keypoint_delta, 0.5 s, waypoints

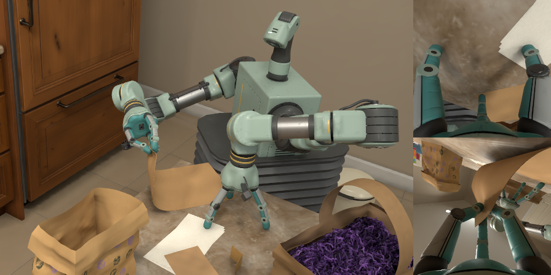R -70 696 1146, 37 16 -91, 92 -17 34, 0, tips 0 -5 147, 2 5 144, -7 6 147. L 153 787 1024, 1 100 -3, -81 0 -58, 142, tips 0 82 147, 72 -41 147, -71 -41 146. Camera 1711, 5 49 87, 99 -11 0

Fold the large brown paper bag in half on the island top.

R551494527450495480532535518t500533475i470478468m536477464 L500504501508497499495500490t500500500i500500500m510504504
